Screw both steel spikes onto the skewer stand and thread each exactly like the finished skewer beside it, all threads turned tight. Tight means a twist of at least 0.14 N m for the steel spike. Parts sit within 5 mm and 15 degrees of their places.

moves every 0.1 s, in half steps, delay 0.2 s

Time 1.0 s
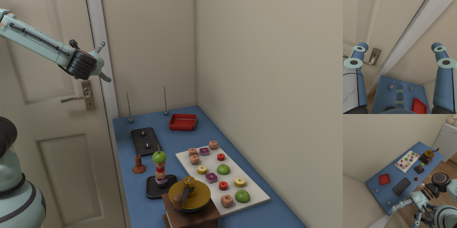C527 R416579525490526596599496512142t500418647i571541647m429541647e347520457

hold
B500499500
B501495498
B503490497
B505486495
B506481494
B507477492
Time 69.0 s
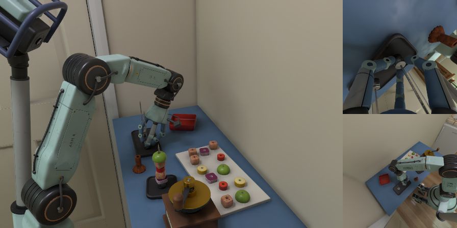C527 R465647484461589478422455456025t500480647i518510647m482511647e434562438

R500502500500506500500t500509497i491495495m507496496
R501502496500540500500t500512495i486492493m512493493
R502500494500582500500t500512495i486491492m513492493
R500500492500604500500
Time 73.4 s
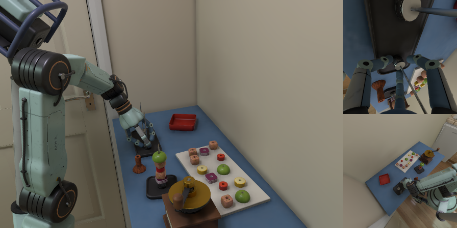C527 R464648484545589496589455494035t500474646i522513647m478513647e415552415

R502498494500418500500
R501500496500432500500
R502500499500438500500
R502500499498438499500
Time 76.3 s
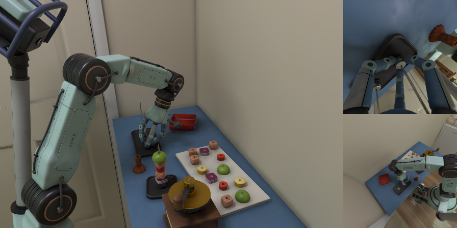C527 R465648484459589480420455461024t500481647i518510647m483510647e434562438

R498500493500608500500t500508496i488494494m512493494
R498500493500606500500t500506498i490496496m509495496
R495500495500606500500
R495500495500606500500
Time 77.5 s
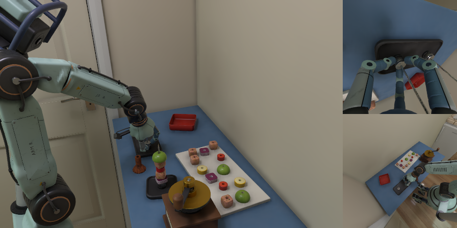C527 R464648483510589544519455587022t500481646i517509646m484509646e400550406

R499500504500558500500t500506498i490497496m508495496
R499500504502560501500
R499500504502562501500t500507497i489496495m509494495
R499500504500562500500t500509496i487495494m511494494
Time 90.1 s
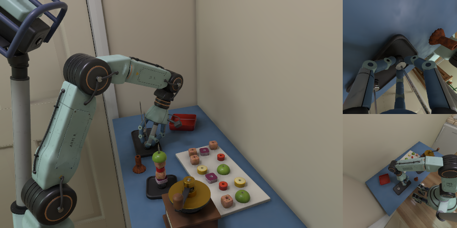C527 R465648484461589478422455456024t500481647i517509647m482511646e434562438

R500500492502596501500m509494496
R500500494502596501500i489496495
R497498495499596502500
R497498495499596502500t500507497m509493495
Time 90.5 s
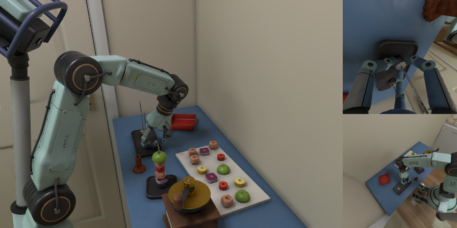C527 R465648484456589508412455515023t500482646i517509646m483510646e430558430

R497500497500594500500
R496500499500596500500i487496494m510493495
R494498498500596500500t500508497i485495494m510493495
R494500500500596500500t500509496i484495492m511492494
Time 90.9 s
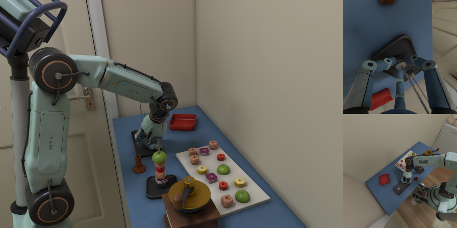C527 R465648483471589535444454569022t500482646i518509647m483510646e417553420

R496500501500590500500
R497500503500580500500
R497500503500572500500t500508497i484496493
R499500504500546500500
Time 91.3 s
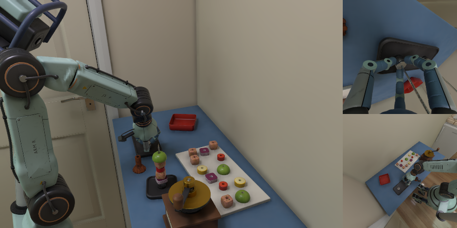C527 R464648483501589545503455589022t500483646i518509646m483510646e402550410

R501498504500518500500
hold
R503500503
R503500503501500498500t500510496i481496492m512492494
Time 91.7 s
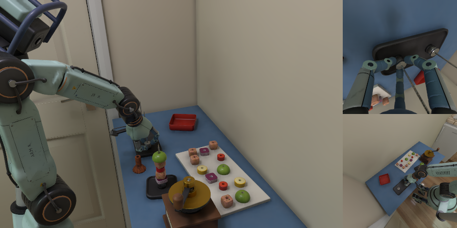C527 R464648483517589542534455582022t500483646i518509646m484509646e399550403

R501500502501518498500t500516492i474491485m520488488
R501502502500542500500t500519490i470489482m523486485
R499502504500554500500
R500500506500560500500t500517491i470490482
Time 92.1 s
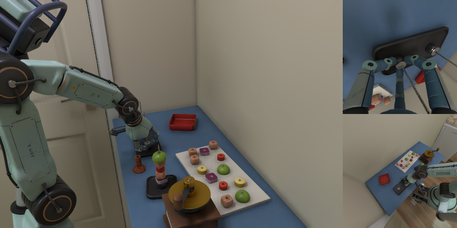C527 R464648483520589541539455580021t500483646i518509646m484509646e399550402

R500500506501562498500
R502500509501562498500
R504500509501566498500
R503502511501580498500t501516492i468494482
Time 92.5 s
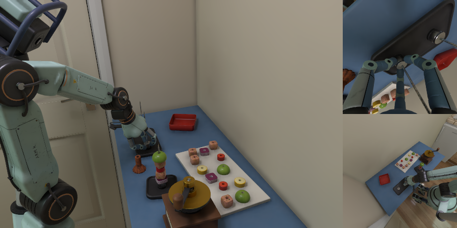C527 R463648483534590529569455557020t500484645i519507646m486510646e403551399

R505502512499594498500
R508502515499600498500t501516492i466497482
R509502511499590498500t501515492i467500484m522484484
R507502504499552498500t501514493i469503486m525483482
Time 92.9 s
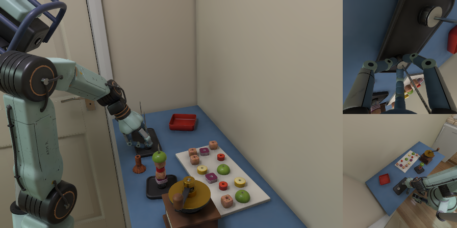C527 R463648483544590506589456511019t500485645i519503645m485510646e412551407

R506502500499518498500t501512494i469506487m525482482
Rt501511495i469506486m527484481
Rt501509496m526493484
Rt501505497i479498490m517494490
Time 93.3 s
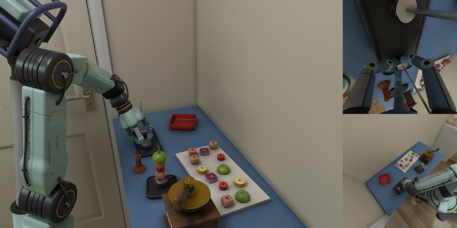C527 R463648484543589487586455474014t500489643i516501643m483501644e416552418

Rt500501499i495501499m504499498
Rt500499500i501501500m499501500
Rt500497500i503503501m497503501
Rt500494500i504506501m495505501
Rt500490501i505510502m495508501
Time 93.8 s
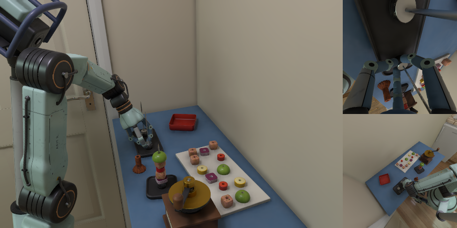C527 R463648484543589487585455473018t500487644i518500643m482501644e416552418

Rt500489503i505511503m497509502
Ri502509502m499506501
Ri499504501
R499500502t500495502m500502500
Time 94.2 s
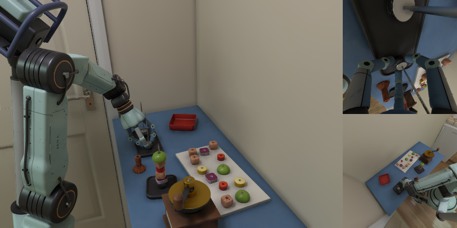C527 R464649484543589486585455473033t500478645i524510646m478510646e416552418

Rt500494502
Rt500494502
hold
Rt500493502
Rt500493503
R498496499
R496478501t500492503
R493454502
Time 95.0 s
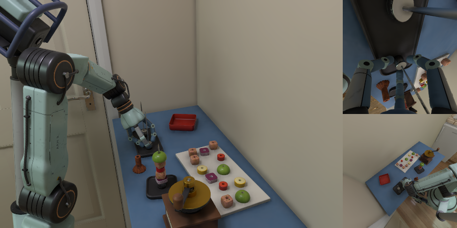C527 R464648484543589486585455474034t500477646i522513646m478513646e416552419

R492424506500498500500t500501499
R503412511501494504500i502501500m499501500
R543424525505484510500
R584448534509472513500
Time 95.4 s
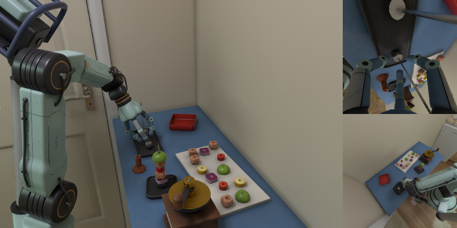C527 R463639485543589487585455474038t500470648i522513646m478513646e415552415

R607468533513466514500
R615478529516462515500
R617484521515458513500
R621488514509452507500
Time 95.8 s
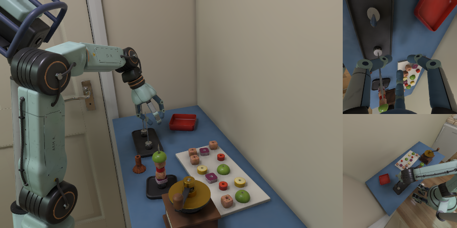C527 R477626491536593499593464488039t500472647i524513646m477514646e415552416

R620492501499446498500
R611494484488442490500
R592494462482438489500
R571498441479436492500
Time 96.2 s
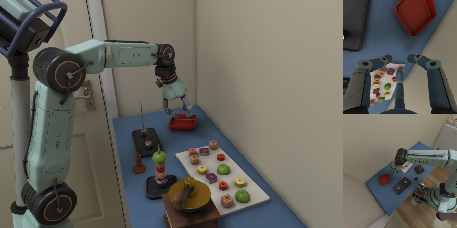C527 R503623495527595516594471519039t500472647i524514646m477514646e423555426

R544502425474436503500
R521508421473440515500
R505520424473450528500
R495532436474462532500
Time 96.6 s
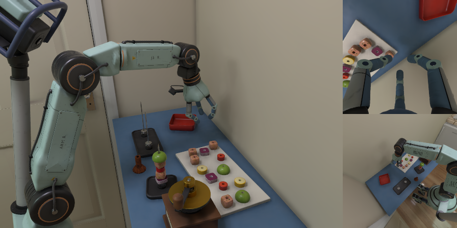C527 R518623483522597513573474563039t500472647i524514646m477514646e431558429

R491540460483474522500
R490538483493486510500
R493522494
hold
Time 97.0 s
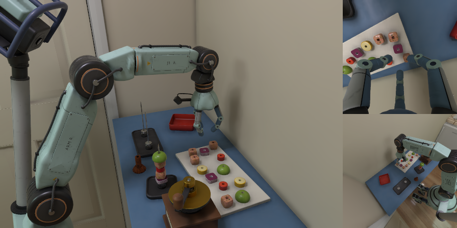C527 R518629469501600501554498584039t500472647i524514646m477514646e439562430

hold
hold
R499520502
R501544502
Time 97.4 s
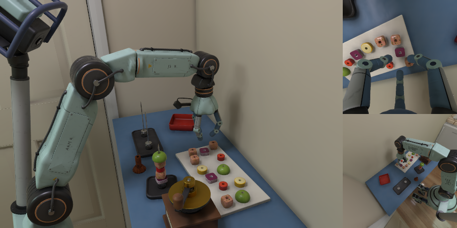C527 R517632468500600500552500585039t500472647i524514646m477514646e439562430

R502562501
R502570501
R500558500
R500542500
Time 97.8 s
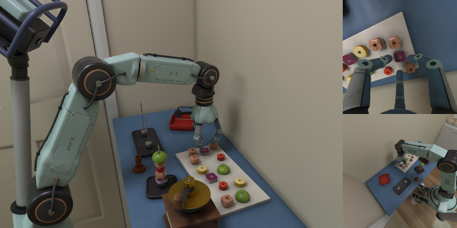C527 R517642469500600500552500585039t500472647i524514646m477514646e440563431

R500520500
hold
hold
Rt500506499i496498500m504498500
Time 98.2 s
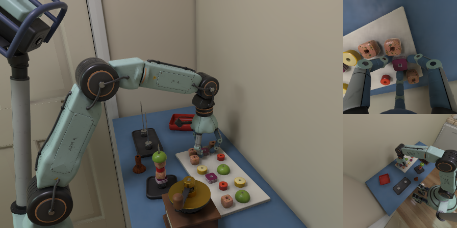C527 R517649469500600500552500585039t500472647i524514646m477514646e442564432

hold
Rt500506500i496498500m504498500
Rt500501499i498499499m501499499
Rt500504498i494496497m505496497
Rm506496497
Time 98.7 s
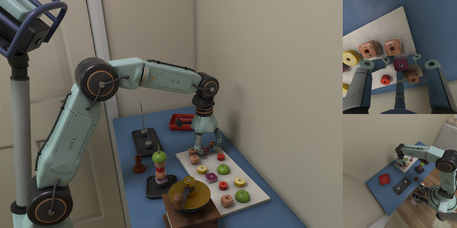C527 R517649469500600500552500585033t500476647i522513647m479513647e442564432

hold
hold
R500480500m505498498
R495458503501498496500
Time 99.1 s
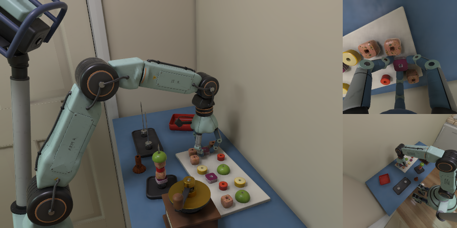C527 R517649469500600500552500585032t500476646i521512646m479512646e442564432

R468440518508498486500
R440432535518496474500
R418432545523494463500
R409436551525494463500
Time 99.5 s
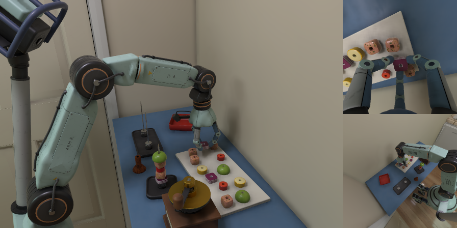C527 R515642471505600503551495586032t500476646i521512646m480512646e436560430

R407440555519492478500
R411442556509492496500
R413444558503490505500
R410444560502490507500
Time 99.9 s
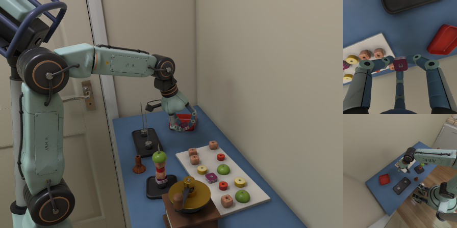C527 R497627482527594519543470585032t500476646i521512646m480512646e413551417

R408444559497492512500
R410446560489492518500
R413450563476492526500
R421458559463494533500
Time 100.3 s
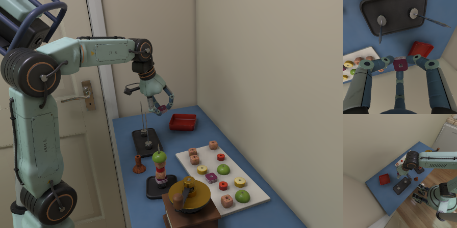C527 R477615494522595521539471588032t500476646i521512646m480512646e411551412

R437476546470496527500
R456492531485498516500
R478498512495500509500
R495500505
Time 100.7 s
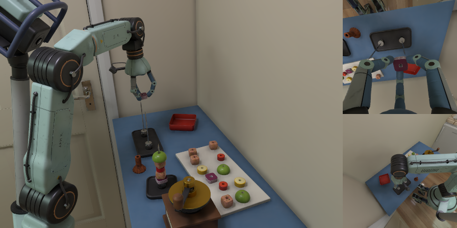C527 R460606506504600502538496593032t500476646i521512646m480512646e420554426

hold
hold
R506512502500502500500
R512524503500504500500
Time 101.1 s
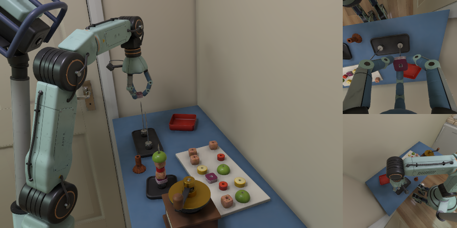C527 R457606507500600500538500593032t500476646i521512646m480512646e421555429

R508532502
R502536499
R499542498509500496500
R499550498521500491500
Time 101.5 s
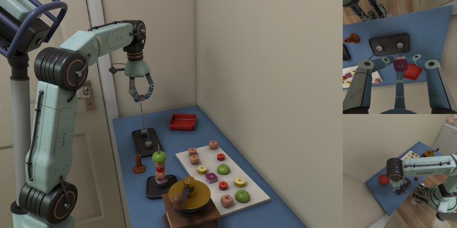C527 R459610508500600500540500592032t500476646i521512646m480512646e421555430

R500558494534500485500
R498566493543500481500
R498570493545500480500
R497570495540500482500
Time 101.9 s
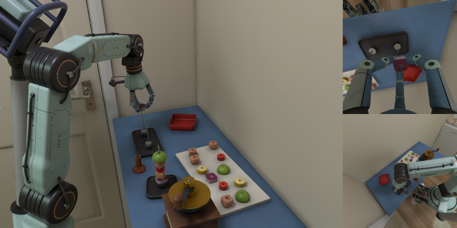C527 R459621507506599514539485591032t500476646i521511646m480511646e417553421

R499572498526500491500
R500568500
R500556500
R499540502i495493498m504497499
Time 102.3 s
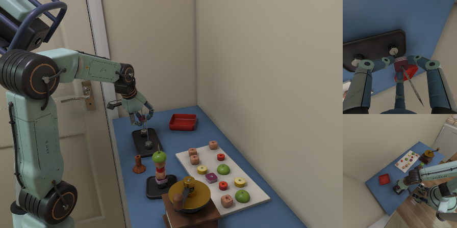C527 R458635507518590541536456582032t500478645i521514646m480512645e411551408

R499522502
hold
hold
Ri496495498m503498499
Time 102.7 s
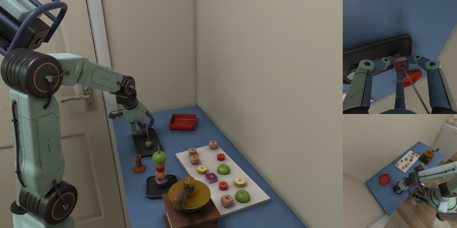C527 R458643507517589541536455582032t500478645i522514646m480512646e412551410

Rt500501500i499498500m501499500
Rt500499500i501500500m499501500
Rt500497500i503501500m497502500
Rt500496500i503501500
hold
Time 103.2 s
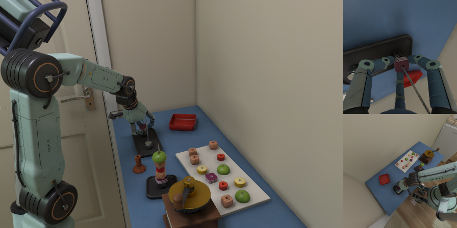C527 R458644507517590541536455582034t500477645i523515647m479513646e412551411

Rt500499500i500500499
Rt500498501i500499500m499500501
R500500500t500497501m498500501
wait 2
R501478498
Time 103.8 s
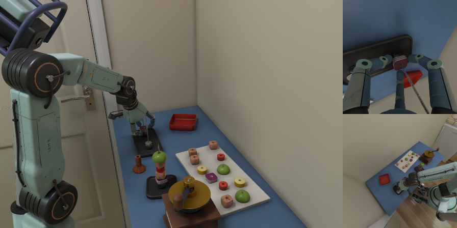C527 R458644507517590541536456582041t500472646i525515646m476514647e412551411

R504454499498502499500
R522430504491508502500
R547418511485514502500
R577424505483518501500
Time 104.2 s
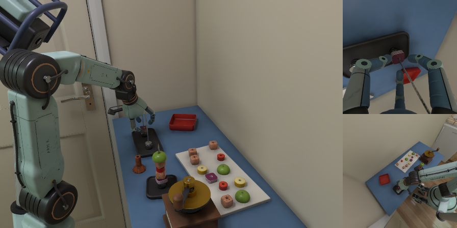C527 R459637507518590540537457582042t500471646i525515647m475514647e411551409

R598442491485520500500
R606466470492522500500
R609484454498524499500
R600498435499524498500
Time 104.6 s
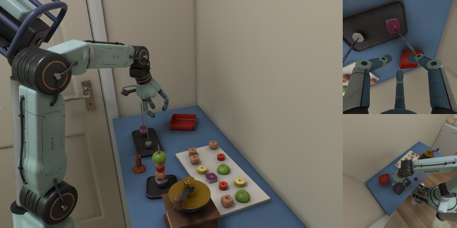C527 R477623506521594527548466581042t500471646i525515647m475514647e415552417

R588508419499526498500
R571514404500526500500
R555518395499524502500
R541522391498520506500
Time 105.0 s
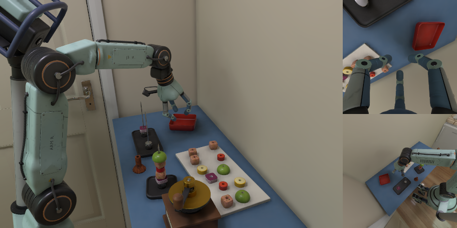C527 R497623491525594522562467571042t500471646i525515647m475514647e417552420

R531526399500516508500
R520532431500512506500
R512534466
R506524487498502501500
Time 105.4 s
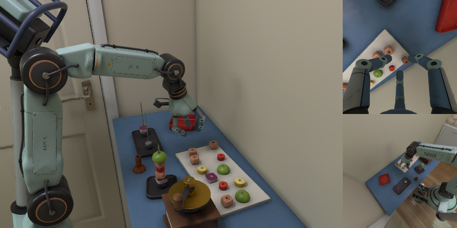C527 R506628468523595519573470561042t500471646i525515647m475514647e414552419

hold
hold
hold
hold
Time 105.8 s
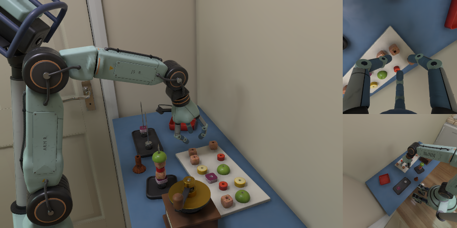C527 R506632466522596518575471560042t500471646i525515647m475514647e415552419

R498518499500504500500
R498538499500506500500
R498556499500506500500
R498564499500506500500
R500554500
